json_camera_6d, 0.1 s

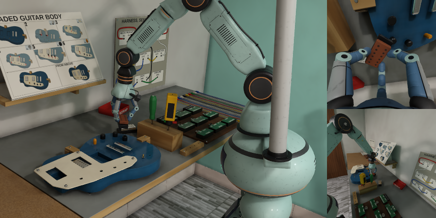R -176 33 1494, -16 93 34, -96 -6 -27, 37, tips 0 -35 147, 19 12 145, -18 12 145. Base. Camera 626, 7 -94 -34
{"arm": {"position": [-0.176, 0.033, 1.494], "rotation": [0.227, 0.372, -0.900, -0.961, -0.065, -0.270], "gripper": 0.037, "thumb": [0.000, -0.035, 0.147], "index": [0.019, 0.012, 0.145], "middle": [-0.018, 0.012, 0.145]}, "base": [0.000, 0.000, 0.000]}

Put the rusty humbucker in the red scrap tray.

{"arm": {"position": [-0.166, 0.014, 1.544], "rotation": [0.071, 0.375, -0.924, -0.982, -0.135, -0.130], "gripper": 0.022, "thumb": [0.000, -0.023, 0.143], "index": [0.018, 0.004, 0.144], "middle": [-0.017, 0.004, 0.143]}, "base": [0.000, 0.000, 0.000]}
